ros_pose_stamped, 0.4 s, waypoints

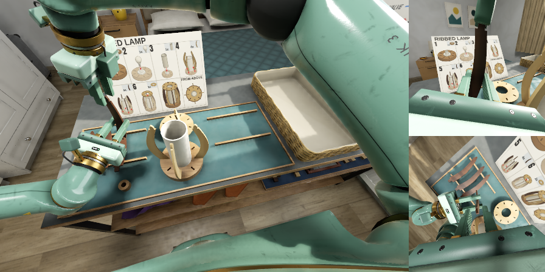R 502 150 275, 10 23 -97, 91 -42 0, 26. L 509 161 171, 91 -42 0, -41 -88 -26, 25. Base. Camera 162 -17 522, 56 -13 -82, -23 -97 0
right_pose: {position: {x: 0.5021, y: 0.1505, z: 0.2748}, orientation: {x: -0.836, y: -0.535, z: -0.105, w: 0.068}}
right_gripper: {position: 0.0255}
left_pose: {position: {x: 0.5089, y: 0.1606, z: 0.1707}, orientation: {x: 0.664, y: -0.240, z: 0.705, w: 0.062}}
left_gripper: {position: 0.0254}
base: {forward: 0.0000, left: 0.0000, turn_left: 0.000}

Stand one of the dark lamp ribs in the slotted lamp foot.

right_pose: {position: {x: 0.5030, y: 0.1544, z: 0.2428}, orientation: {x: -0.835, y: -0.534, z: -0.112, w: 0.066}}
left_pose: {position: {x: 0.5079, y: 0.1615, z: 0.1710}, orientation: {x: 0.664, y: -0.240, z: 0.706, w: 0.062}}
left_gripper: {position: 0.0156}
